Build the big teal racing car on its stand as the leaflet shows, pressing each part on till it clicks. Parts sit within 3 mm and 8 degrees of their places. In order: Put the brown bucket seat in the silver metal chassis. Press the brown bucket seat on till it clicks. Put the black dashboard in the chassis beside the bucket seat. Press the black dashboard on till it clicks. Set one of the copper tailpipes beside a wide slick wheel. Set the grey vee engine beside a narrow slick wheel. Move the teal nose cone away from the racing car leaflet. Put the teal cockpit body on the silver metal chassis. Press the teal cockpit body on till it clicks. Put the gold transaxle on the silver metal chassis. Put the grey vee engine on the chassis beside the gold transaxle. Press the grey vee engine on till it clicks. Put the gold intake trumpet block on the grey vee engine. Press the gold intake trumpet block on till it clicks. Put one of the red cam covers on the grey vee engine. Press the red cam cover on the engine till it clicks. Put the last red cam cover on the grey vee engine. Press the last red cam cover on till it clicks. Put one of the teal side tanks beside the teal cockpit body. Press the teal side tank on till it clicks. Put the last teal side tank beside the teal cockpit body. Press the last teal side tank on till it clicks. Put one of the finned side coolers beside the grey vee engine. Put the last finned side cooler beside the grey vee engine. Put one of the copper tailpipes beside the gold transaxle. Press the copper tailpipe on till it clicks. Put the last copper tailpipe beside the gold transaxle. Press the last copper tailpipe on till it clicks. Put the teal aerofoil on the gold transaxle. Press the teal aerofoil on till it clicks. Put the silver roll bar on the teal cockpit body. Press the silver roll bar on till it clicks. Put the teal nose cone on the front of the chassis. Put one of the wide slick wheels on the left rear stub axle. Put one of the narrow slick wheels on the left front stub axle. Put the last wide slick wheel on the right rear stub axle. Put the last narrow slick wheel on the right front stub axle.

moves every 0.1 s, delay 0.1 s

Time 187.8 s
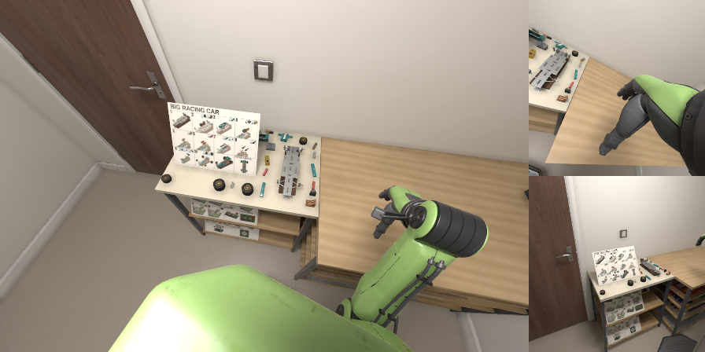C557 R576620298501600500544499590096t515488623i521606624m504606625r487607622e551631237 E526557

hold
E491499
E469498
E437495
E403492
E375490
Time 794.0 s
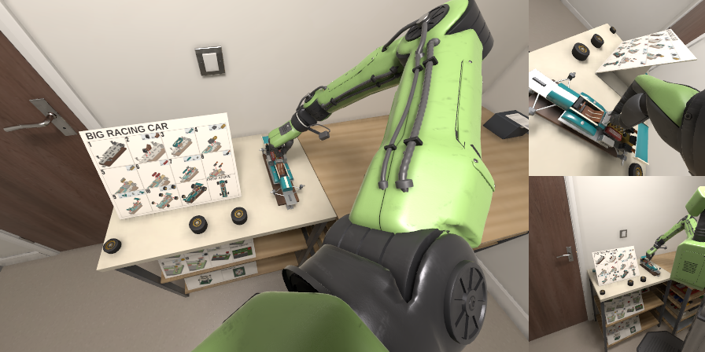C552 R513628373497598517403501478000t514539625i517549625m506544565r490542558e567528333 E462552

Rt501508498m500500501r500499501
Rt501506499i500499500m500500504r500499503
R500499500t501505499m500499505r500499505
R500494500t501507498i500497499e500494500
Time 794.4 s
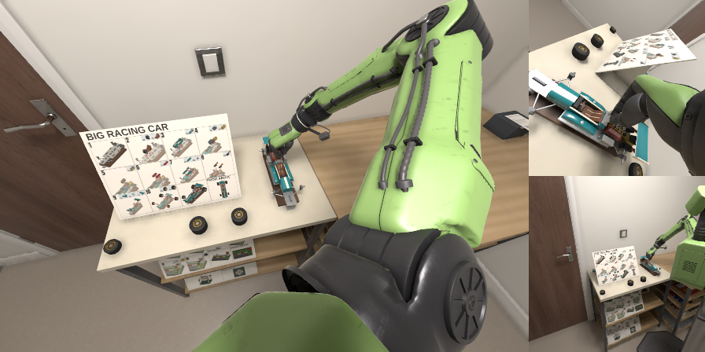C552 R513628373497598517403501478000t514540625i517551626m506544568r490541560e567528333 E462552

R500486500t501511497i501491497m500500501r500500501e500487500
R500478500m500500497r500501497e501480500
R500472499e501476499
R500470499t501507498i501494498m500500497e501475499
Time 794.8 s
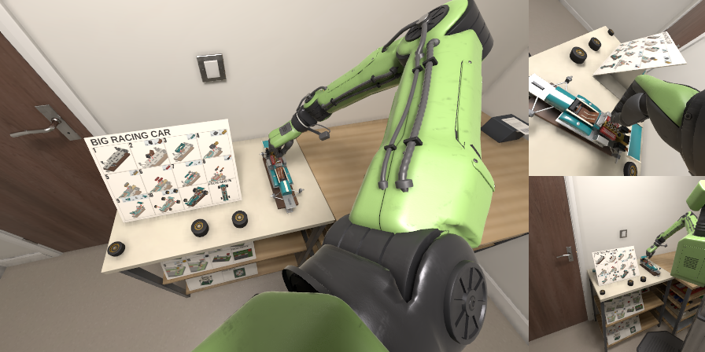C552 R513627373497598517403501477000t514541625i517551625m506543568r490542560e567528333 E462552

R500473499m500501500e500476500
R501475499t502506498i501495498m500500501r500499501e500477500
R501476499t501503499i500498500m500500503r500499503e500477500
R501477499t501502499i500501500m500500504r500499504e500478500
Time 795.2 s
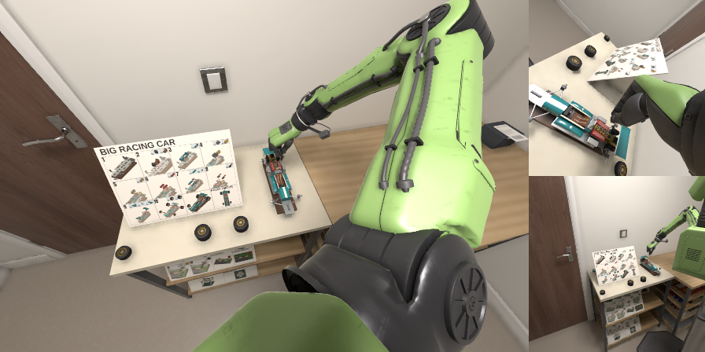C552 R513627373497599517403501477000t514539625i517550625m506544568r490541560e567528333 E462552

R501482498t501503499i500501500m500500504r500499504e500479500
R500490498t501507498i501495498m500500502r500500501
Rm500500499r500500499
Rt501506498m500500498
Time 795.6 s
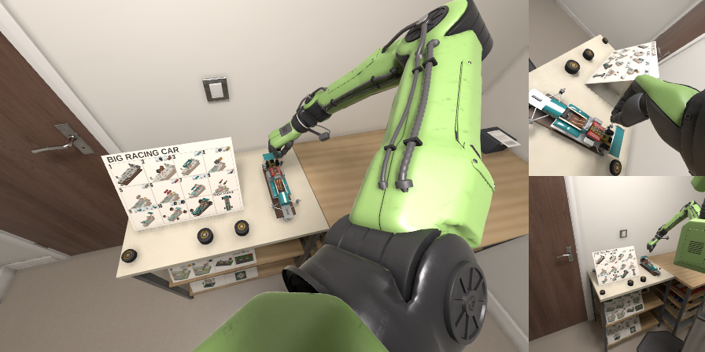C552 R513628373497598517403501478000t514541625i517552626m506544571r490541563e567528333 E462552

Rm500500497r500500498
Rt501505498
R500499500
Ri501495499 B498500504
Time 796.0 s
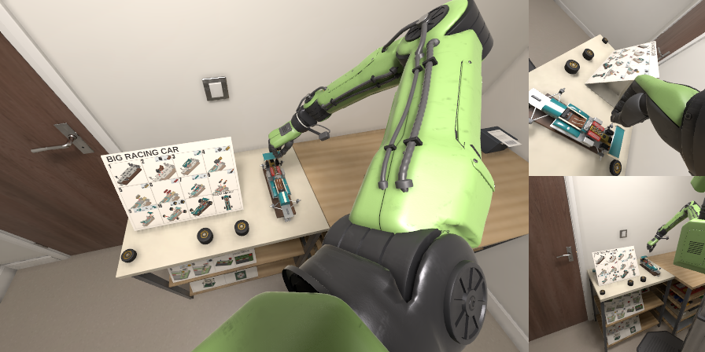C552 R513628373497598517403501478000t514541624i517552625m506544568r490541561e567528333 E462552

B494500512
Rt501504498 B488500525
B482499537
R499498498i501496498 B476499548
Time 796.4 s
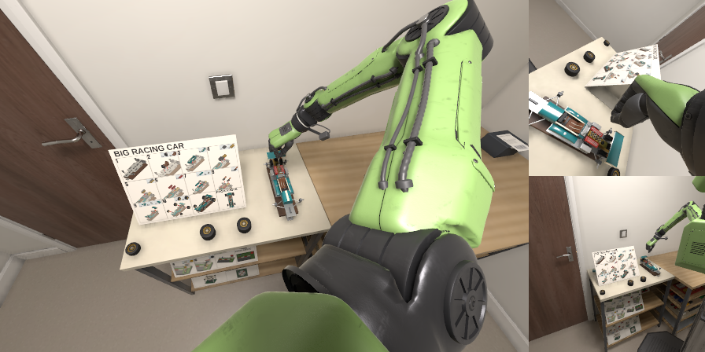C552 R513628373497599517403501478000t514540624i517551626m506544568r490541561e567528333 E462552

Ri501497499 B471499556
B467498564
Rt501504499i500501500m500500501 B464498571
Rr500500501 B461497577
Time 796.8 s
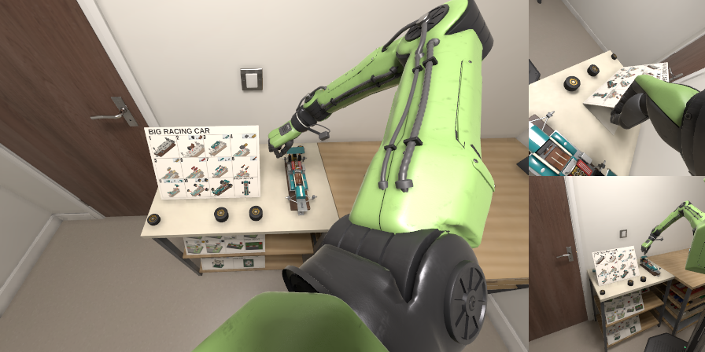C552 R512628373497598517403501478000t514539624i518550625m506544569r490541561e567528333 E462552

R499500499m500500502r500500502 B460497580
Rt500504499 B459497582
Rm500500502 B459497580
Rr500500501 B460497579
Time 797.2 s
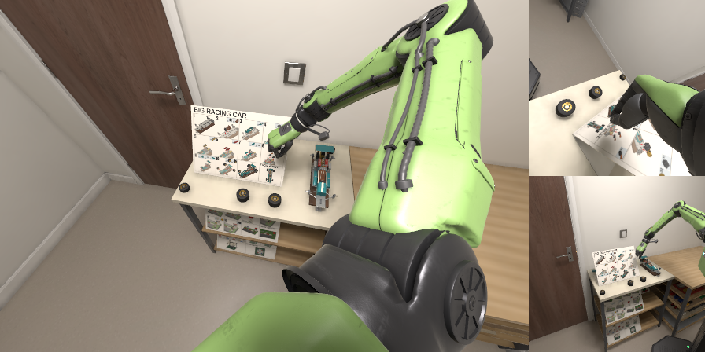C552 R512628373498598517403502478000t514539624i518550625m506544571r490541563e567528333 E462552

B462497575
B464497569
B468498562
R501500500 B473498554
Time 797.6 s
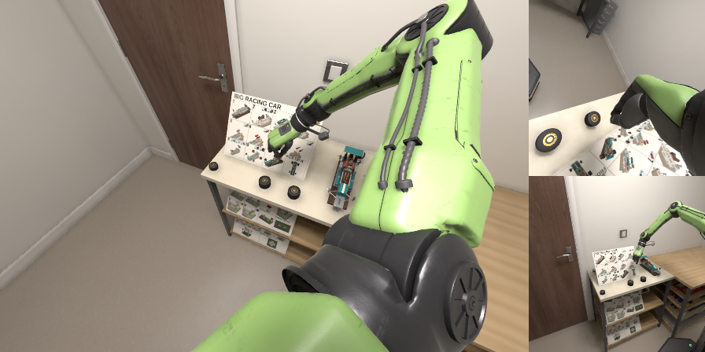C552 R512628373498598517403502478000t514539624i518550625m506544571r490541563e566528333 E462552

Rt500503498i500502500 B478499544
B483499534
Rt500504499i500501500 B488499522
R501500501t501506498i500500499m500500499r500500499 B494499511
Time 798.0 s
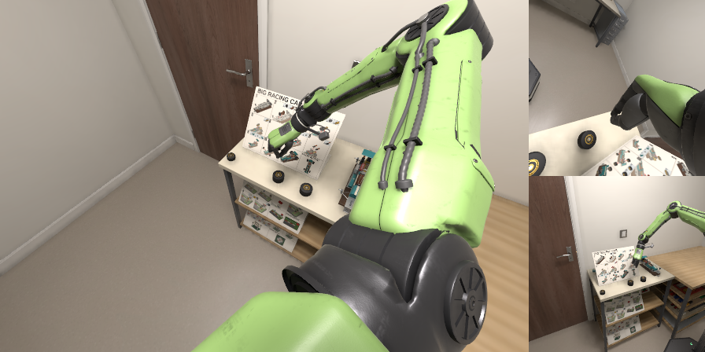C552 R512628373497598517403501478000t514538624i518550625m506544571r490541563e567528333 E462552

Rm500500498r500500498 B501499503
Rt501505499 B508499502
Rt500505499 B514500504
Rm500500499 B519500506
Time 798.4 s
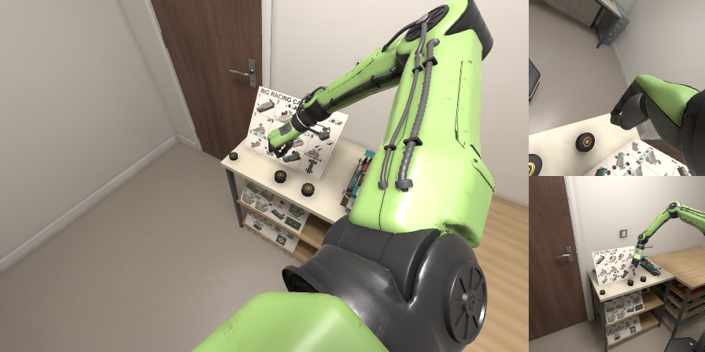C552 R512628373497598517403501478000t514538624i518549625m506544570r490541562e566528334 E462552

Rt500504498i500502500 B525500507
Rm500500501 B531500508
Rr500500501 B537500509
Rt501505499i500501500m500500501r500501500 B542500510
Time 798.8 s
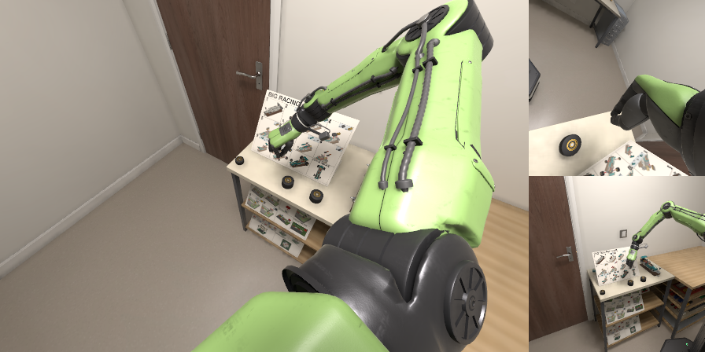C552 R512628373497598517403501478000t514538624i518549625m506544570r490541562e566528334 E462552

Rt501505499m500500499 B547500511
Rr500500499 B551501512
Rr500500499 B556501512
Rm500500499 B561501511
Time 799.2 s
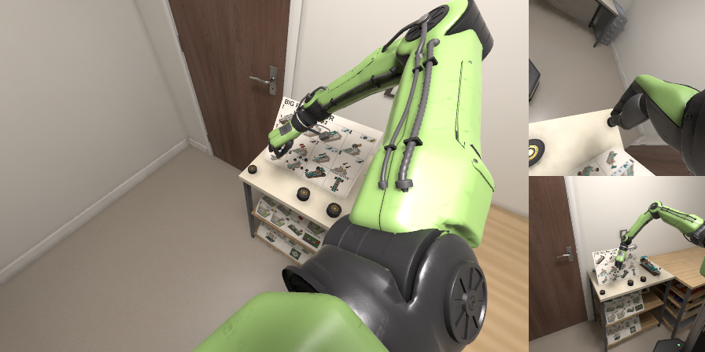C552 R512628373497598517403501478000t514539624i518549625m506544569r490541561e566528334 E462552

Rt500504498 B564501511
B567501512
B570501512
Rt501504499 B573501513
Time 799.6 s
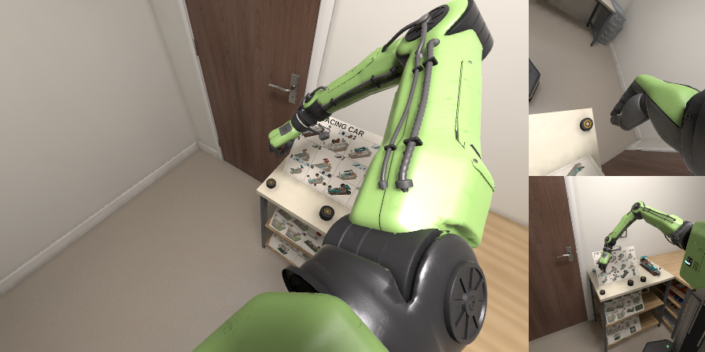C552 R513628373497598517403501478000t514538623i518549625m506544568r490541561e567528333 E462552

B575501513
B576501513
B577501513
Ri500502500 B577501513
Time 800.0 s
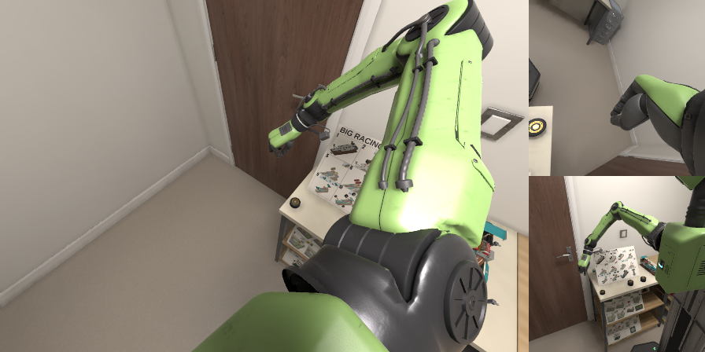C552 R513628373497598517403501478000t514538624i518549625m506544568r490541561e567528333 E462552

B577501512
B577501512
B577501513
B575501513
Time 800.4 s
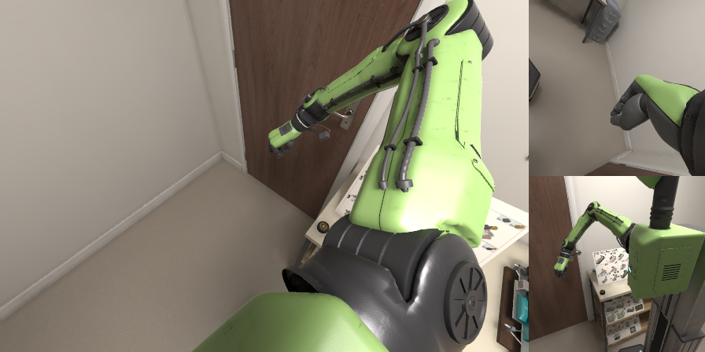C552 R513628373497598517403501478000t514538624i518549625m506544568r490541561e567528333 E462552

R500500500 B573501512
B570501511
B568501511
B564501510
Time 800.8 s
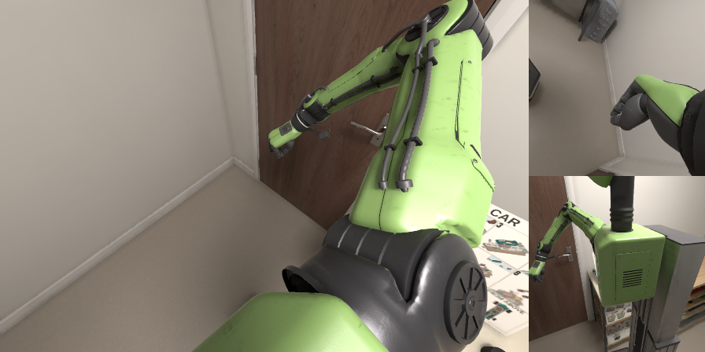C552 R513628373497598517403501478000t514538624i518549625m506544568r490541561e567528333 E462552

Rt500504498 B561501509
B557501508
B553501508
B547501507
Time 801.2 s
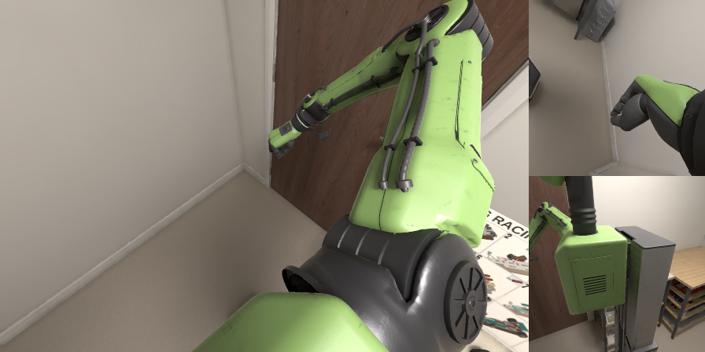C552 R513628373498599517403501478000t514538623i518549625m506544568r490541561e567528333 E462552

B542500506
Ri501502500 B537500505
B531500505
B526500505
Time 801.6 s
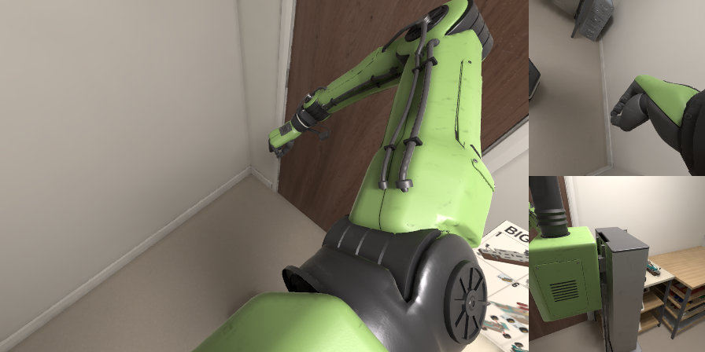C552 R513628373497599517403501478000t514538623i519549625m506544568r490541561e567528333 E462552

B520500503
B514500503
B507500502
hold
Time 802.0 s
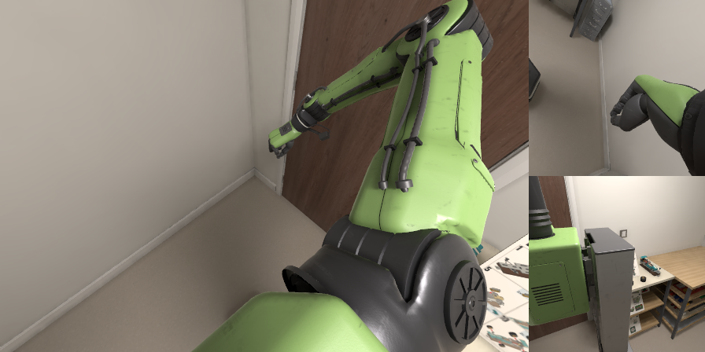C552 R513628373498599517403501478000t514538623i519549625m506544568r490541561e567528333 E462552

hold
hold
hold
hold
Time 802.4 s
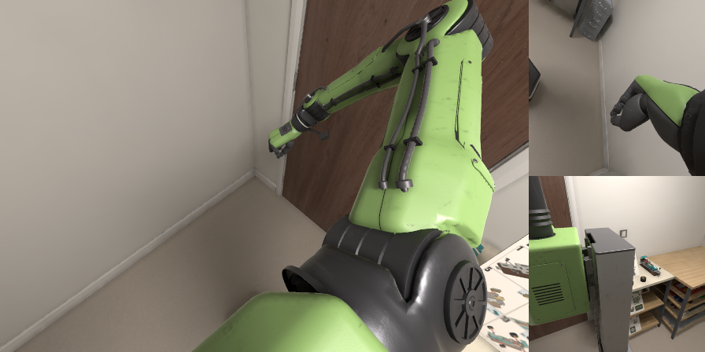C552 R513628373497598517403501478000t514538623i519549625m506544568r490541561e567528333 E462552

R498493510504500500500t501501499i500504500
R497485521509501501500t500490501i498515502m500500502r500499502
R495476532514502501500t500477501i499529503m500500505r500499504
R495470537517502501500t500474501i497532502m500500506r500499505
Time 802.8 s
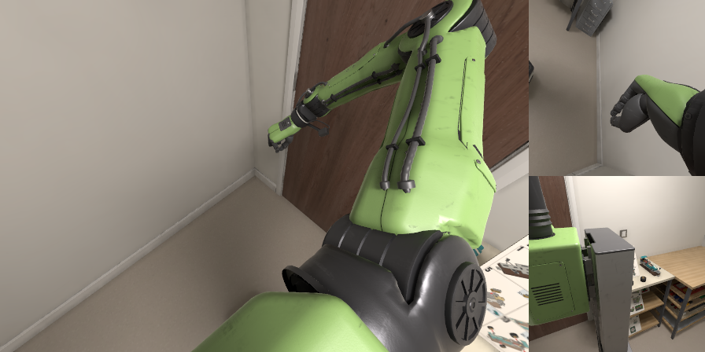C552 R512622381497596528402503479007t514530624i518559628m506543570r490540563e567526333 E462552

R495466540519502501500i497526499m500500504
R496464539519503501500t501492500
R498462538519503501500t501499500i499506497
R499460536518503500500i500499498
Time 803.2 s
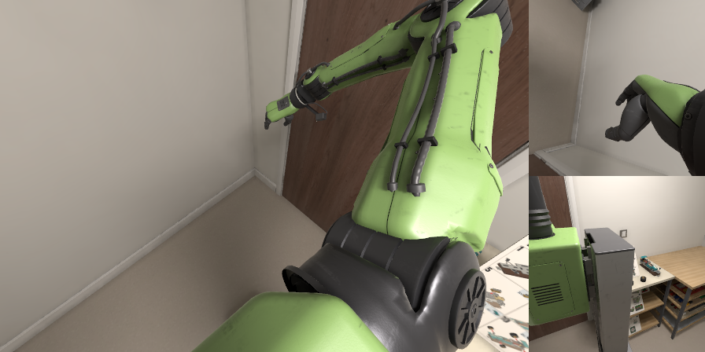C552 R510607399497585553401507484037t514512624i515584627m506543574r490540566e567521330 E462552

R500459534518503500500i500497499
R501457532518504501500t500501500i500497499
R503456529518504501500
R505455528517504500500t500501500i500499500
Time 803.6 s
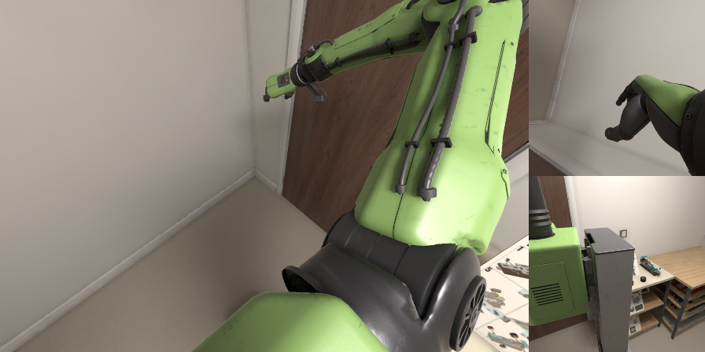C552 R511589413500569573401509492034t515513624i515580625m506543574r490540566e568516328 E462552

R506454526517505500500
R506452524517505500500t500501500i499499500
R507451521517505500500
R509451519516505500500i500499500
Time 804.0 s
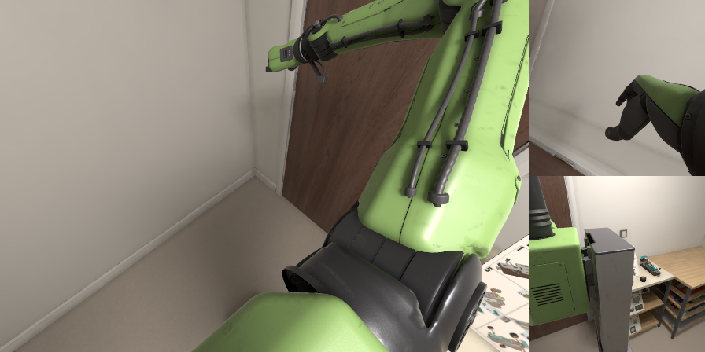C552 R514568424506550587401510501033t515514624i515579625m506543574r490540566e569512325 E462552

R510451517516506500500
R511450515516506500500
R512449513515506500500
R514449511515506500500
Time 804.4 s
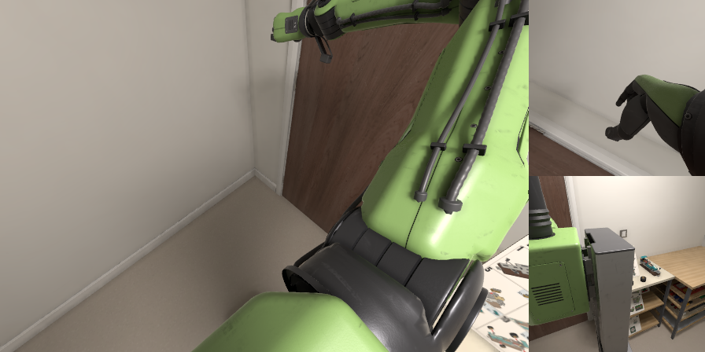C552 R518547431513529595401508511032t515514624i515579626m506543574r490540566e570509322 E462552

R515449509515507500500
R516449507515507501500
R517449504514507501500
R518449502514507501500
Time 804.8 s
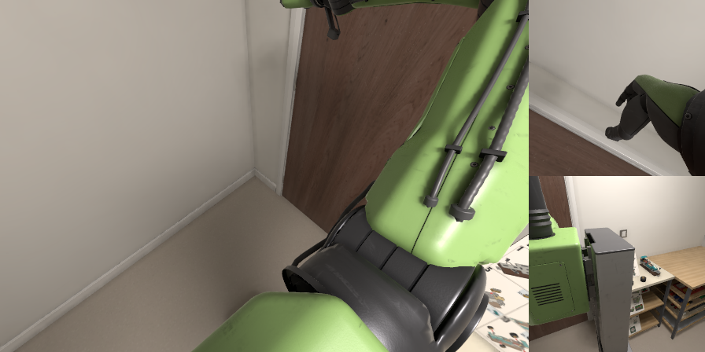C552 R526525434522510597403504522032t515514624i515579626m506543574r490540566e572505319 E462552

R519450500514508500500
R520450498514508500500
R521451496513508501500
R523451494513509502500
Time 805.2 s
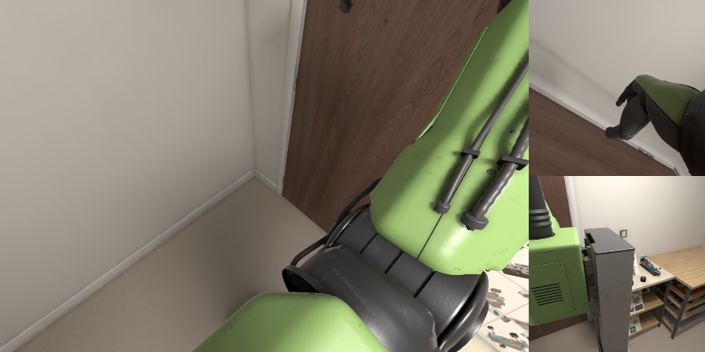C552 R534503434533491594406498533032t515514624i515579626m506543574r490540566e574503315 E462552

R524451491513509502500
R525452489513509501500
R525454488512509501500
R526454486512509502500
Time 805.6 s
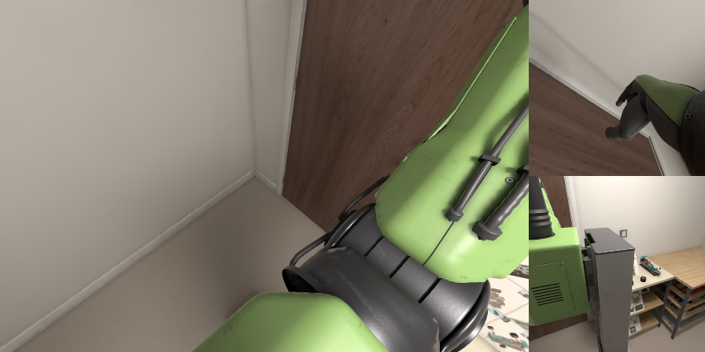C552 R545483430545476586411489544032t515514624i515579626m506543574r490540566e576500311 E462552

R527455484512510502500
R527457482512510502500
R528459480511510503500
R529459478511510503500
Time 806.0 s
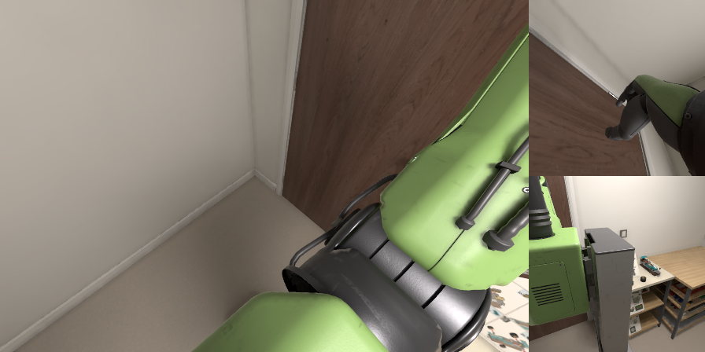C552 R557465423558465574418477553032t515514624i515579626m506543574r490540566e578498307 E462552

R530461476511510503500
R531462475510511503500
R532464474510511504500
R532466472510511504500
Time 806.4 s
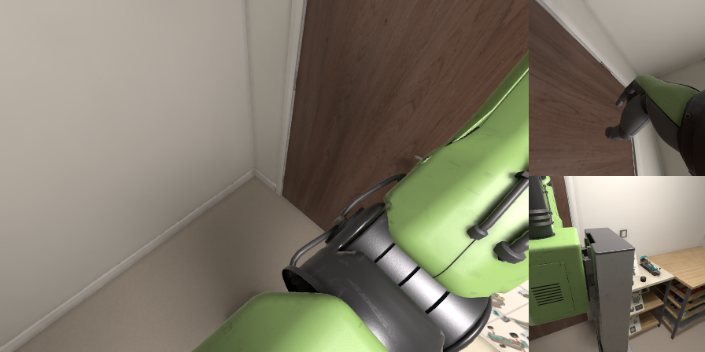C552 R571449412570458558428465560032t515514624i515579626m506543574r490540566e580497303 E462552

R532468470509510504500
R533470469509511504500
R534472468509511505500
R534474467509511506500
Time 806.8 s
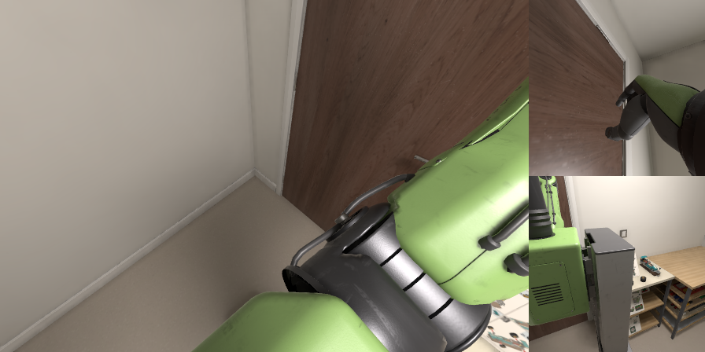C552 R586436399580456541441453565032t515514624i515579626m506543574r490540566e583496298 E462552

R535476466509511506500
R535478465508511506500
R535481463508511506500
R536484462508511507500
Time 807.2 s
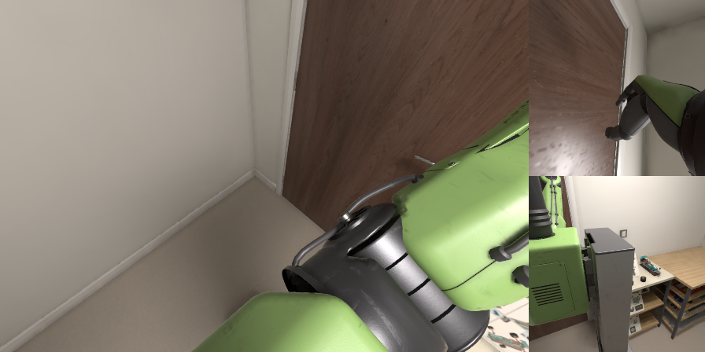C552 R601427384589460523456440567032t515514624i515579626m506543574r490540566e586496293 E462552

R537486462507511508500
R537488461507511508500
R536491461507511508500
R536494460507511509500
